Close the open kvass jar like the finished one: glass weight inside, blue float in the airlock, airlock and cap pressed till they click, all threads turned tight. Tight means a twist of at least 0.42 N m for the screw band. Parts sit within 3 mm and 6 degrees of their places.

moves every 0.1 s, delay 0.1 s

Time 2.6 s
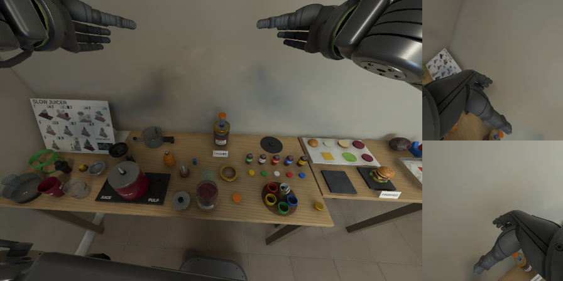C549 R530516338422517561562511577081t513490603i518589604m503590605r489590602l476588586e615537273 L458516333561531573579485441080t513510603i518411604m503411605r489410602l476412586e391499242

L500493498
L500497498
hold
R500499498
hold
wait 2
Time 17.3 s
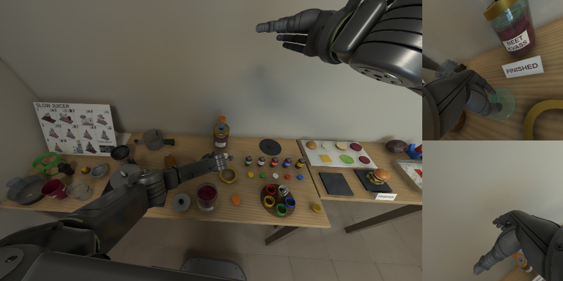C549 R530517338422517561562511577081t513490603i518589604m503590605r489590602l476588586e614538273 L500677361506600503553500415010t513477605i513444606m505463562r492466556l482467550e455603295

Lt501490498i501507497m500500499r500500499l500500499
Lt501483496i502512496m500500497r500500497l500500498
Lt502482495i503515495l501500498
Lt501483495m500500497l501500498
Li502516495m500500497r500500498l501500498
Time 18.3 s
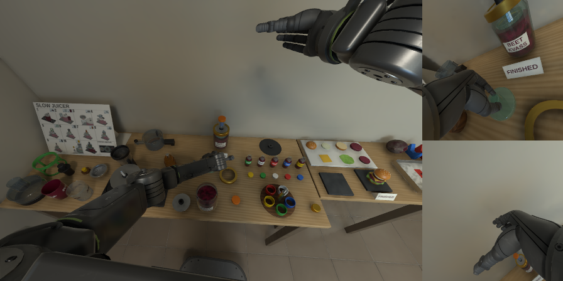C549 R530517337422517561562511577081t513490603i518589604m503590605r489590602l476588586e614538272 L500674360506600503551500414007t512474604i513446605m505463556r492467551l482467546e451602295

L498451487500518500500e457488508
L497445481500521500500e453484508
L497444472500523500500m500499498r500499499l500499499e452482506
L496445466500524500500e454482503
L496449459500524500500e456479503
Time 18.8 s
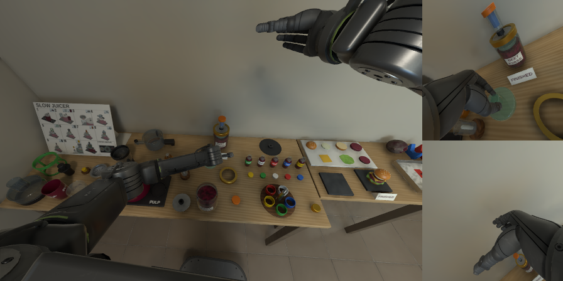C549 R530517337422517560562511577081t513490603i518589604m503590605r489590602l476588586e614538272 L500654354506600502527501404007t512474605i513446605m505462553r492466549l482466544e433596298

L496453454499524500500e459473505
L496459449499524500500r500499499l500499499e462470505
L495465445499524500500e465465506
L495474441499524500500e469462506
L495483440499524500500e474462506
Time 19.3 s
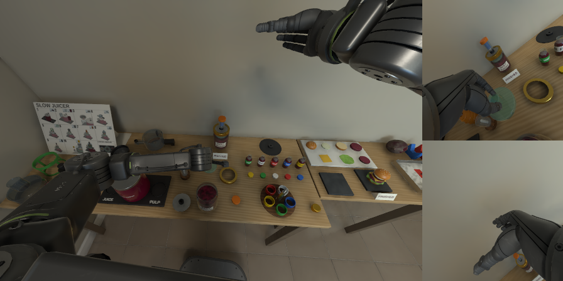C549 R530517338422517560562511577081t513490603i518589604m503590605r489590602l476588586e614538273 L498636335507600501494501400008t512474605i513446605m505462552r492465547l482465543e417584300

L495497444498522500500t502483494i502515495r499499499e480475501
L495509453498520500500e484489496
L496518467499516500500e489499494
L498521479499512500500e493504494
L499515489
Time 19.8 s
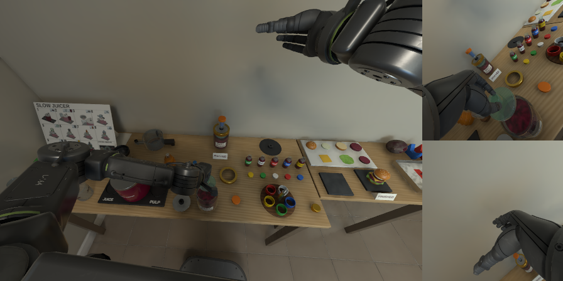C549 R530517338422517561562511577081t513490603i518589604m503590605r489590602l476588586e614538273 L497637316507600498466501406007t513474604i513446605m505462552r491464547l482465543e411579299

L499508495499504500500
hold
hold
hold
L500499499
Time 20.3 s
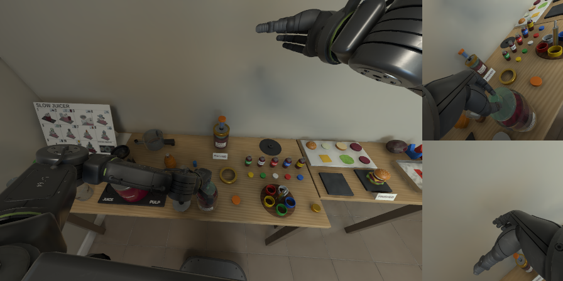C549 R530517338422517561562511577081t513490603i518589604m503590605r489590602l476588586e615538273 L497640314507600497461500408007t513474604i513446605m505462552r491464547l482465543e410580298

L500500498
L500502497
L500504497
L500505498
L500506498
L500506498
L499507499
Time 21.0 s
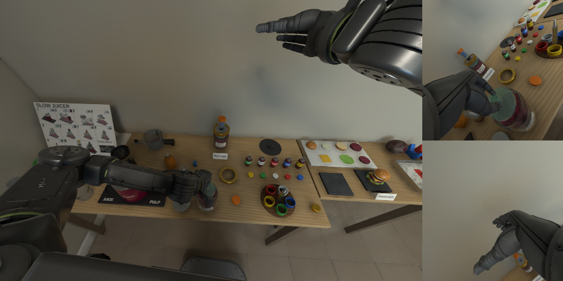C549 R530517338422517561562511577081t513490603i518589604m503590605r489590602l476588586e614538273 L497643314507600497461500408007t513474604i513446605m505462552r491464547l482465543e411581298

L499506499
L499506499
L500506499
L500506499
L500506499
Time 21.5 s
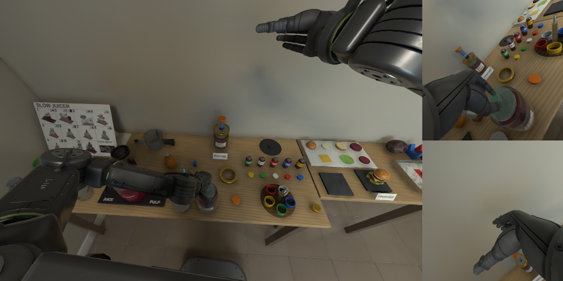C549 R530517338422517561562511577081t513490603i518589604m503590605r489590602l476588586e615538273 L497646314507600497461500408007t513474604i513446605m505462552r491464547l482465543e411583297

L500506499
L500506499
L500506499
L499506499
L499507499
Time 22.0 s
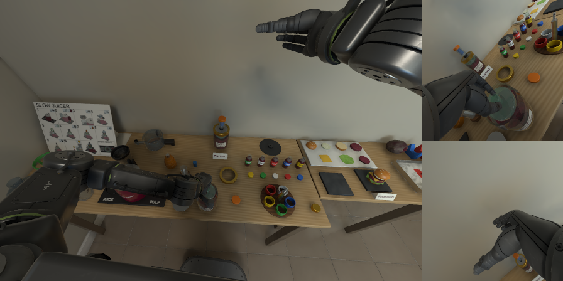C549 R530517338422517561562511577081t513490603i518589604m503590605r489590602l476588586e614538273 L497648314507600497461500408007t513474604i513446605m505462552r491464547l482465543e411584296

L499507499
L500506499
L500506499
L500506499
L500506499
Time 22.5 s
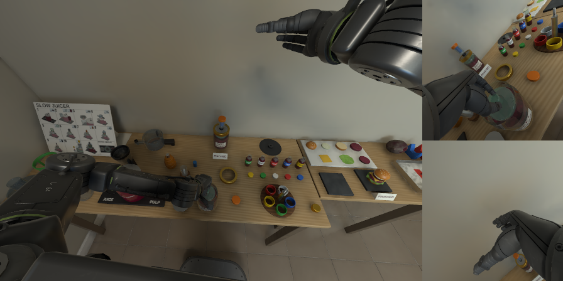C549 R530517338422517561562511577081t513490603i518589604m503590605r489590602l476588586e614538273 L497652314507600497461500408007t513474604i513446605m505462552r491464547l482465543e412586296

L500505499
L500504499
L499503499
L499503499
hold
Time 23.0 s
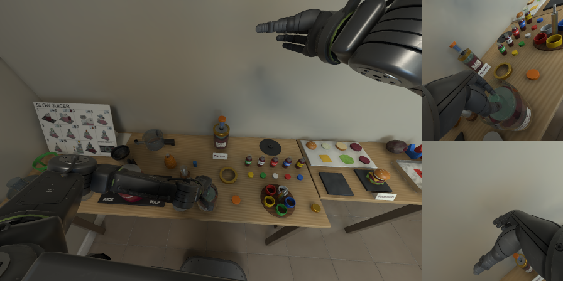C549 R530517338422517561562511577081t513490603i518589604m503590605r489590602l476588586e614538273 L497654314507600497461500408007t513474604i513446605m505462552r491464547l482465543e412587295

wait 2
L500500499t501491498i501507498
Lt500501500i500501500
Li500499500
Lt500501500i500499500
Lt500502500i500498500
Lt500503500i500498500
Lt500503500i500497500
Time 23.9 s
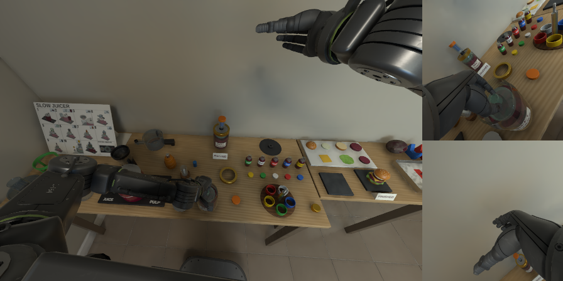C549 R530517338422517561562511577081t513490603i518589604m503590605r489590602l476588586e614538273 L497654314507600497461500408012t512477605i512443605m505462552r491464547l482465543e412587295

Lt500503500i500498500m500501503r500501502l500500501
Li500499500m500500505r500501505l501502505
Lm500500505r500501504l500501504
Lm500500505l501502503
Lm500499503r500500502l501501502
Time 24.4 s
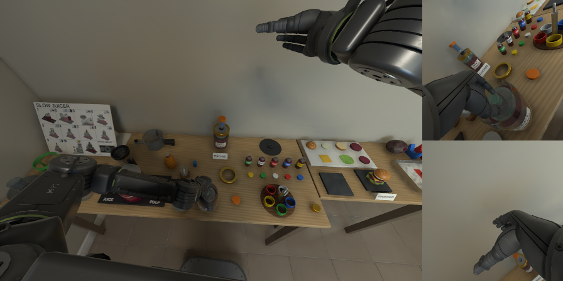C549 R530517338422517561562511577081t513490603i518589604m503590605r489590602l476588586e614538273 L497654314507600497461500408016t512480605i512441605m505463557r491466551l482466547e412587295

Lm500500502l501501502
Lm500500502r500500502
Lr500500502l500500501
Ll500500501
L500498499m500500501r500500502
L500489499e500493505
L499478499500499500500e497488506
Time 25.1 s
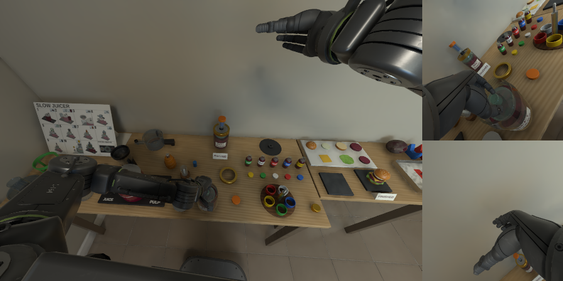C549 R530517338422517561562511577081t513490603i518589604m503590605r489590602l476588586e614538273 L497654314507600497461500408016t512480605i512441605m505463561r491466555l482468550e412587296

L495472498499495497500m500500501e492487502
L490472498498490494500
L481480497498485491500
L473489495497482490500t500503500i500498500
L468499495497480489500t500507500i500493500
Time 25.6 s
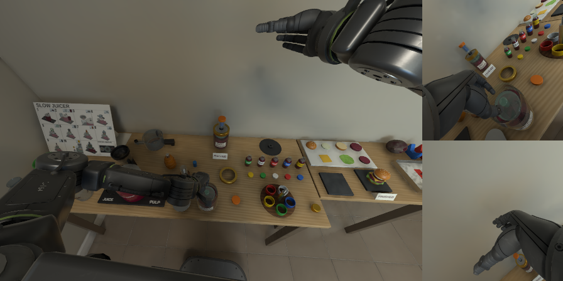C549 R530517338422517560562511577081t513490603i518589604m503590605r489590602l476588586e614538273 L492644313515599496475500403016t512481605i513440605m505463562r491466555l482468550e405583293

L466506494498480488500
L466513495499480488500
L468517494500480488500
L470519495500480488500e480503473
L471521495501479488500e484504475
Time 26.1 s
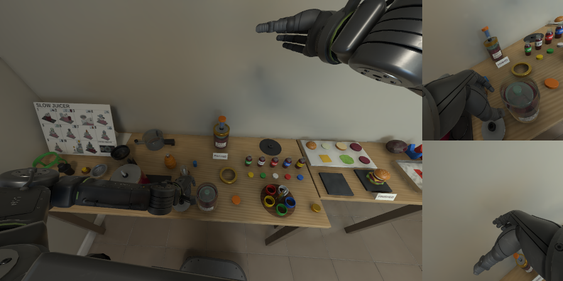C549 R530517338422517560562511577081t513490603i518589604m503590605r489590602l476588586e615538273 L481648312531595500501500400026t512487605i512434605m505463562r491466555l482468550e394584280

L472522494502479488500e487505477
L473524494502480488500
L474525494503480488500
L475525494504480488500
L476526494505480488500
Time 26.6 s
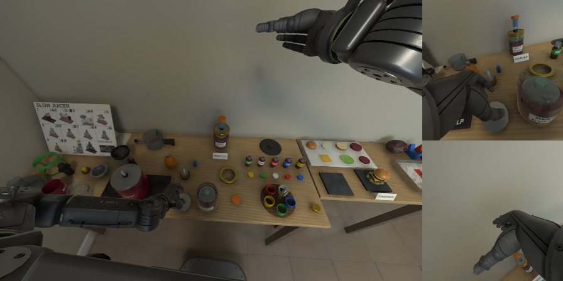C549 R530517338422517560562511577081t513490603i518589604m503590605r489590602l476588586e615538273 L470657310545588514529500404026t512487605i512434605m505463562r491466555l482468550e390587271

L478526494505480489500
L480526494505481490500
L483523495505483491500
L486520496505486493500
L490516496504489495500e505514487
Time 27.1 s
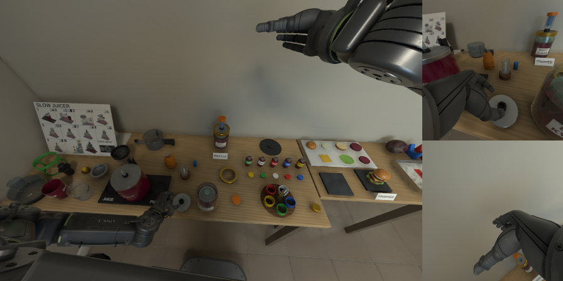C549 R530517338422517561562511577081t513490603i518589604m503590605r489590602l476588586e615538273 L461668309552579533554500416026t512487605i512434605m505463562r491466555l482468550e391593264

L493510497502492497500e504510490
hold
hold
hold
hold
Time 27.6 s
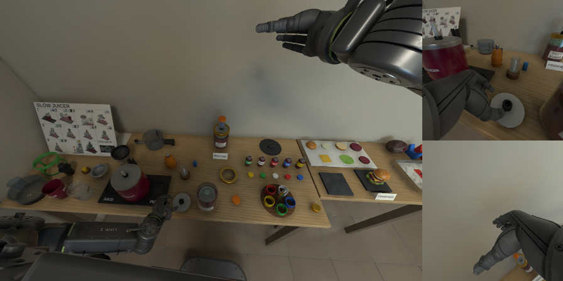C549 R530517338422517561562511577081t513490603i518589604m503590605r489590602l476588586e615538273 L459671309552576539561500421026t512487605i512434605m505463562r491466555l482468550e392595261

L505506503e504507497
L509512506e510515495
L513517508e514520493
L513518508e516521492
L512516507e515518493
L510513506e513515494
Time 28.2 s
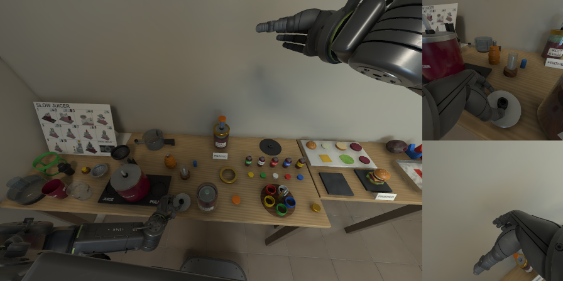C549 R530517338422517561562511577081t513490603i518589604m503590605r489590602l476588586e615538273 L463677312551576539561500421026t512487605i512434605m505463562r491466555l482468550e397602259

L506508504
hold
hold
hold
hold
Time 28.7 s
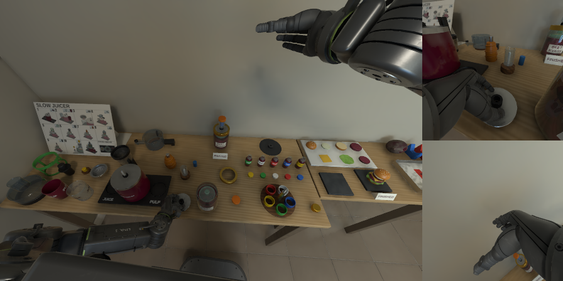C549 R530517338422517561562511577081t513490603i518589604m503590605r489590602l476588586e615538273 L465679313551576539561500421026t512487605i512434605m505463562r491466555l482468550e399605258

Lt500494500i500505500
hold
Lt500494500i500505500
Lt500495500i500506500
L500500499t500496500i500506500
Lt500496500i500506500
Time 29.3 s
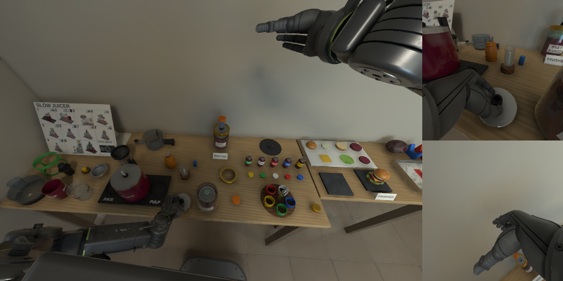C549 R530517338422517561562511577081t513490603i518589604m503590605r489590602l476588586e615538273 L465679313551576539561500421014t512479605i513442606m505463562r491466555l482468550e399605258

Lt500495500i500506500
Li500506500
Lt501497499i501505499
Lt501492497i502509497m500501498r500500498l500499499
Lt501487496i502512496m500500497l501500498
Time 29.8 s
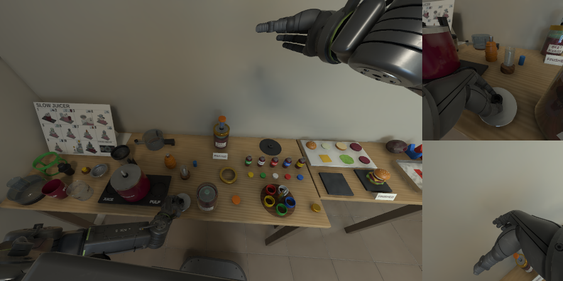C549 R530517338422517561562511577081t513490603i518589604m503590605r489590602l476588586e615538273 L465680313551576539561500421010t513478605i513446606m505463562r491466555l482467549e399605258

Lr500500498l501500498
Lt501487496i501512496m500500497r500500498l501500498
Lr500500498l501500498
L500495499t501487497m500500497r500500498l500500498
L500487499501501500500
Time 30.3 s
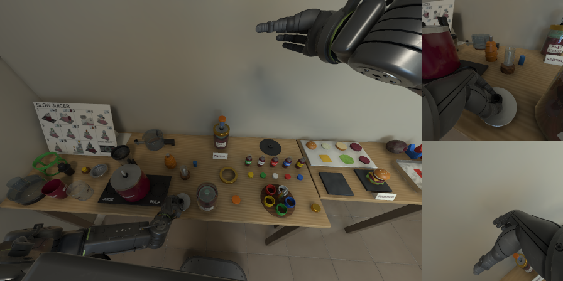C549 R530517338422517561562511577081t513490603i518589604m503590605r489590602l476588586e615538273 L465679313551576539561500421009t513477604i513446605m506463557r492466552l483467546e398605258

L500475500501502500500m500500497r500500498l500500498
L500465501500503500500
L501455504500504500500
L502447508500505500500m500500498r500499498l500499499e481473510
L505442513500506500500e482472513
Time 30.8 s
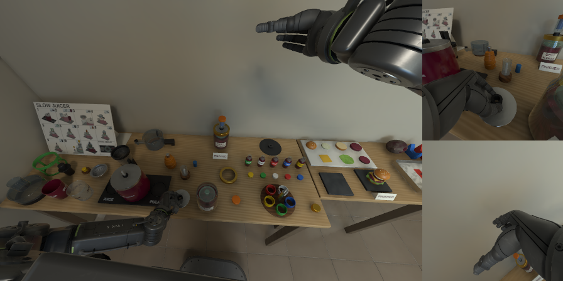C549 R530517338422517561562511577081t513490603i518589604m503590605r489590602l476588586e615538273 L465665314553576537557500418009t512477605i513446605m506463554r492466549l482467544e393598259

L507440518500507500500e485472516
L513442523500507500500e491477519
L519445528501507499500m500499499r500499499l500499499
L530453526501507499500
L541462518501507499500
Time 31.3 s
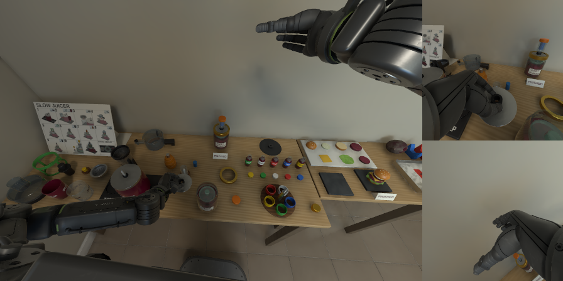C549 R530517338422517561562511577081t513490603i518589604m503590605r489590602l476588586e615538273 L472642324556576532550500413010t512477605i513446605m506462552r492465548l482466543e390590267

L550474504500507500500
L553487486500507500500e531525520
L548499474500506500500e530527512
L539509468500506500500e526525503
L528515471500505500500e519521497
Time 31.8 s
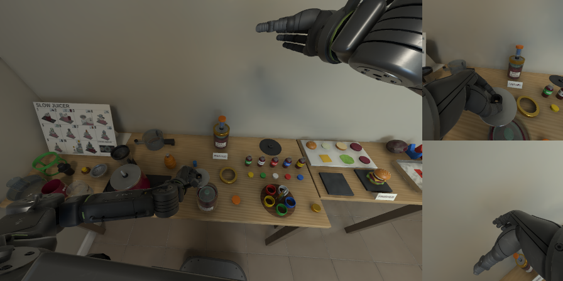C549 R530517338422517561562511577081t513490603i518589604m503590605r489590602l476588586e614538273 L491637320559576527541500409010t512477605i513446605m506462552r492464548l482465543e400599273

L518519478e513515494
L509517486500503499500e507509495
hold
hold
L500501498500500500500
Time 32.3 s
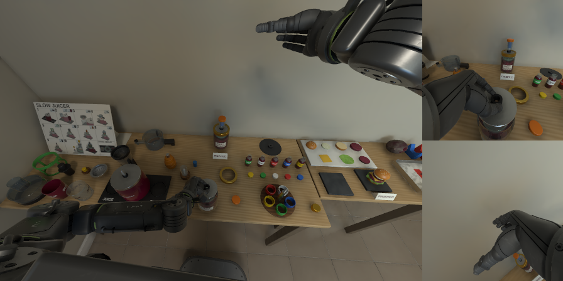C549 R530517338422517561562511577081t513490603i518589604m503590605r489590602l476588586e614538273 L496643314560576524538500407010t512477605i513446605m506462552r492464548l482465543e404603272

hold
hold
hold
L500501499
L500503499
L499505499
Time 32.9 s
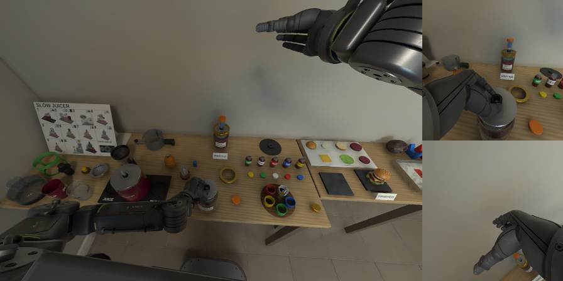C549 R530517338422517561562511577081t513490603i518589604m503590605r489590602l476588586e614538273 L496643314560576524538500407010t512477605i513446605m506462552r492464548l482465543e404603272

L499505499
L499505499
L500505499
L500505499
L500505499
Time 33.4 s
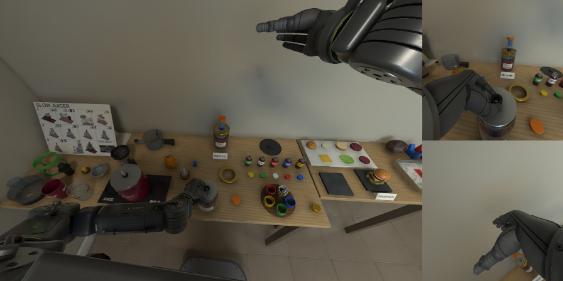C549 R530517338422517561562511577081t513490603i518589604m503590605r489590602l476588586e614538273 L496646314560576524538500407010t512477605i513446605m506462552r492464548l482465543e404604271

L500504499
L500503499
hold
hold
hold
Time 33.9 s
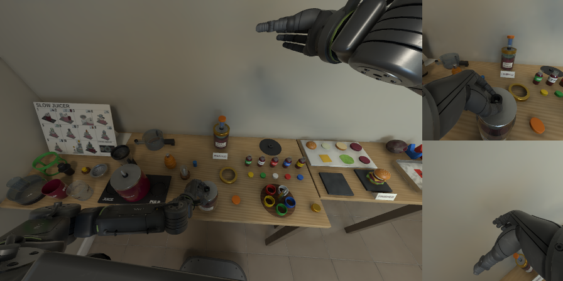C549 R530517338422517561562511577081t513490603i518589604m503590605r489590602l476588586e614538273 L496647314560576524538500407010t512477605i513446605m506462552r492464548l482465543e404604271

Lt500490498i501509498
Lt500497499i500503499
Lt500501500i500499500
Li500499500
Lt500502500i500499500
Lt500502500i500498500
Lt500505500i500494500m500500502r500500501l500500501
Lm500501505r500501504l501502502
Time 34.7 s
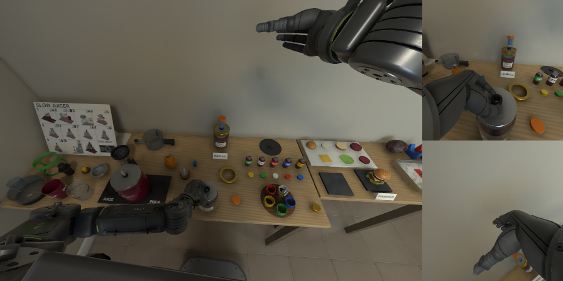C549 R530517338422517561562511577081t513490603i518589604m503590605r489590602l476588586e614538273 L496647314560576524538500407016t512480605i512442606m506462553r492464548l482465543e404604271

Lr500501503l500501504
Lm500500505r500502503l500501503
Lm500500505r500502503
Ll500500503
Lm500501503r500500502
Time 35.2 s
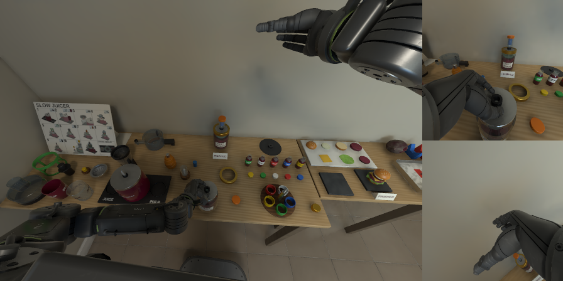C549 R530517338422517561562511577081t513490603i518589604m503590605r489590602l476588586e614538273 L496647314560576524538500407020t512484605i512438606m506463561r492467553l482467547e404604271

hold
Lr500500501
Lr500499502l501500501
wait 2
Rt500499500i500501500
Rt500494498i500507497m500504498r500502499
Rt500487493i500515492m500511494r500508496l500504497
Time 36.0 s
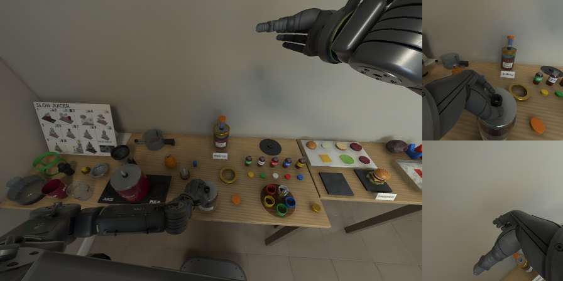C549 R530517338422517561562511577081t512488603i518590604m503590605r489590602l476588586e614538273 L496647314560576524538500407020t512484605i512438606m506464562r492466556l482467550e404604271

Rt499483489i500518487m500515490r500513492l499510492
Rt499485488i500515489m500515489r500514491l499513489
Ri500510491m500511491r500513490l498514487
Ri500504496
Rt501499499r500505496l499504495
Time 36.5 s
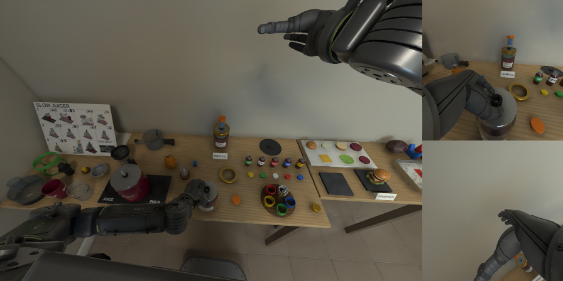C549 R530517338422517561562511577081t511469589i518611590m503610591r489609590l475603573e614538273 L496647314560576524538500407020t512484605i512438606m506464562r492466556l482467550e404604271

Rt501500499r500502498l499503497
R500505499499500499500t501504504i500494505m500495504r500495504l501496504 L499493499
R499515500498499496500l501497504 L498482499501502500500
R498529501496497493500t500504504i500494505m500495504r500495504l502495505 L489473499501505498500
R498542503494496490500i500495504m500496504r500495504l501498502 L474469499501509497500e463463498
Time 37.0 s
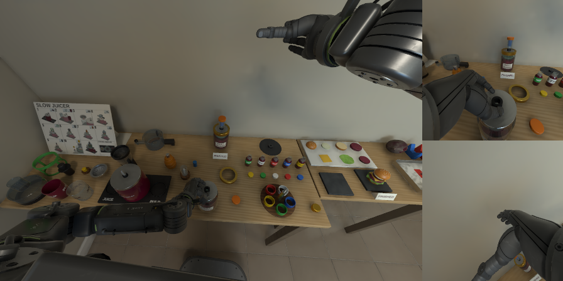C549 R530521338422520559562510578081t513473593i518605595m503606595r489606592l476600576e615540273 L495643314561576524536500407020t512484605i512438606m506464562r492466556l482467550e402602271

R497552504492496488500t500502501m500496503 L456472499501513495500e447444489
R496559504492495486500t500502501 L441477499502516494500e440429477
R496563504491495485500t500503502i500499500m500498501 L434483498502517493500e444424468
R496565504491495485500t500503502 L434487497502516494500
R497566504491495484500t500501501i500498501e498514504 L441491497501515494500
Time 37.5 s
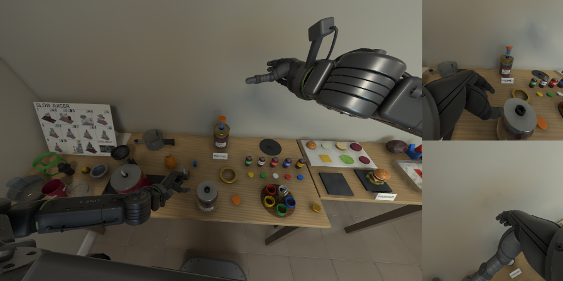C549 R529546340424541551558508581081t513477596i518601597m503601598r489602595l476599577e616547273 L473634314570570512517501401020t512484605i512438606m506464562r492466556l482467550e381576262

R498567505491495484500t500509504i500493503m500496501 L450494497500513495500
R498567505491495484500t500501500i500499500m500500501 L464496498499510497500
R498567505491496484500t500499500i500502499m500501500 L479498498
R497566505491496484500e490515512
R497566505491496484500i500502499
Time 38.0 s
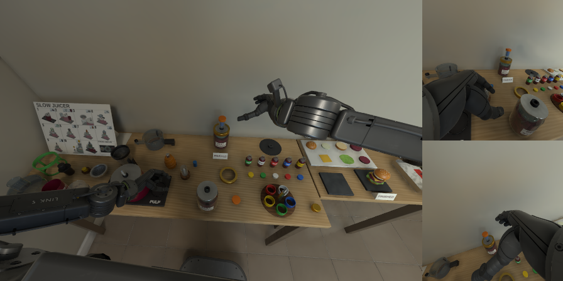C549 R528574343433563539554505584081t513479597i518600598m503601598r489602595l476599577e614554276 L459632313574567503504500400020t512484605i512438606m506464562r492466556l482467550e375562255

R496566504492496484500
R496567504492496483500
R496567504492496483500e482519516
R497567505493496483500e479517517
R497567505493496483500e478517517
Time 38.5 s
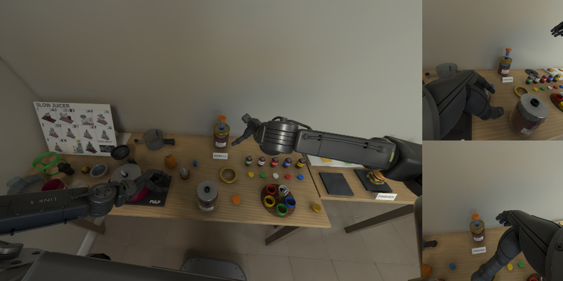C549 R527603345448581527550503587081t513478597i518600597m503601598r489602595l476598577e607561282 L459632313574567503504500400020t512484605i512438606m506464562r492466556l482467550e375562255

R496566505493496483500e475520517
R496566504493496483500e472521517
R496566504493496483500e470523516
R496567504494497483500e467523516
R496567505494497483500e464525515
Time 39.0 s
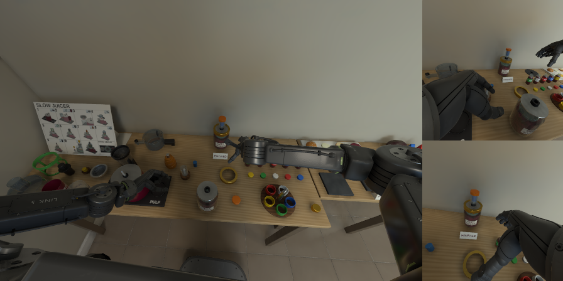C549 R525634347471594515545500589081t513478597i518600597m503601598r489602595l476598577e596570289 L459632313574567503504500400020t512484605i512438606m506464562r492466556l482467550e375562255

R496567505494497483500e461526513
R496567505494497483500e458527511
R496564504495497484500e457527508
R496559504495497485500e456527505
R497551503496497487500e460525502
